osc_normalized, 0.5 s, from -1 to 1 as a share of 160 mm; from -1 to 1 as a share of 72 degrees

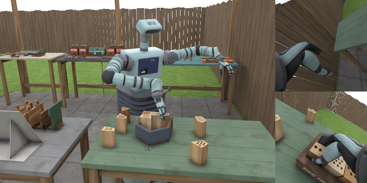R 570 -200 925, 24 25 -94, 73 -68 0, 40, tips 13 12 105, 18 64 105, 4 66 105. L 491 415 1072, 26 0 -97, -97 2 -26, 68, tips 13 1 105, 18 -79 106, 3 -79 105. Base. Camera 1600 -1014 1491, -81 50 -30, 52 85 -2

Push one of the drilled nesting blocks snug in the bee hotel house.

[0.001, 0.005, 0.009, 0.000, 0.000, 0.000, 0.44, 0.006, 0.068, -0.010, 0.000, -0.046, -0.005, 0.000, -0.037, -0.008, 0.000, 0.000, 0.000, 0.000, 0.000, 0.000, -0.68, 0.000, 0.000, 0.000, 0.000, 0.000, 0.000, 0.000, 0.000, 0.000, 0.000, 0.000, 0.000]
